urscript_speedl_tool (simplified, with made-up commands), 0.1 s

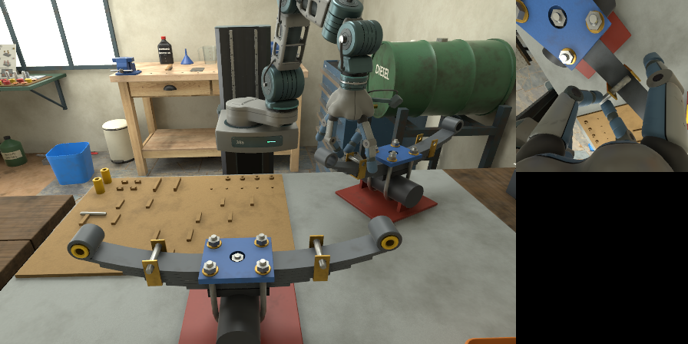R 209 326 729, -1 100 3, -89 0 -45, 3, tips 0 -11 156, 98 0 156, 0 11 157, -100 0 155. Base. Camera 487, -1 46 89, 100 2 0

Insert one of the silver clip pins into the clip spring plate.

speedl(in_tool([0.000, 0.000, 0.000, -0.02, 0.05, 0.04]), a=5)
rq_move(255)
set_thumb([0.000, 0.000, 0.000])
set_index([0.000, 0.000, 0.000])
set_middle([0.000, 0.000, 0.000])
set_ring([0.000, 0.000, 0.000])
set_base([0.000, 0.000, 0.00])
